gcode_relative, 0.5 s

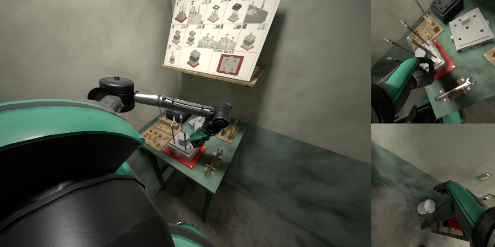R 376 -442 403, 0 0 -100, 100 0 0, 96, tips 15 -12 123, 21 106 124, 4 106 125, -13 107 122, -28 104 102. L 377 257 99, 5 -23 -97, 16 -96 24, 0, tips 32 -78 95, 29 -109 122, 5 -40 64, -10 -38 59, -22 -37 55. Base. Head 45 39. Camera 84 58 552, 51 55 -66, 70 -71 -4

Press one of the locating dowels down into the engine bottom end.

T2 G91 G1 X-1.3 Y1.5 Z-4.7
T2 M100 (index) 0.2 -1.0 -0.6
